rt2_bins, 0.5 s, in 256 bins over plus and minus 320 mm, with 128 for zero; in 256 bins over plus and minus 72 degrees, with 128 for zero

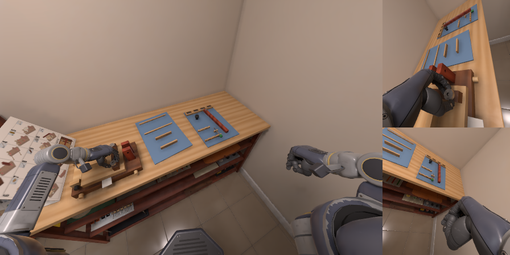R 304 -390 261, -1 0 -100, 100 1 -1, 0, tips 21 44 80, 17 48 124, 6 44 75, -10 40 66, -22 38 59. L 469 360 120, -1 0 -100, -83 56 1, 21, tips 16 -28 125, 24 -66 126, 6 -62 125, -10 -43 56, -22 -42 51. Base. Camera 112 -7 702, 70 -6 -72, -9 -100 0

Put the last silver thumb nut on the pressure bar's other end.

0 128 128 128 128 128 128 255 128 128 128 128 128 128 128 128 128 128 128 128 128 128 128 129 128 128 129 127 38 178 128 131 128 128 126 128 128 125 128 128 128 128 128 128 128 128 128 128
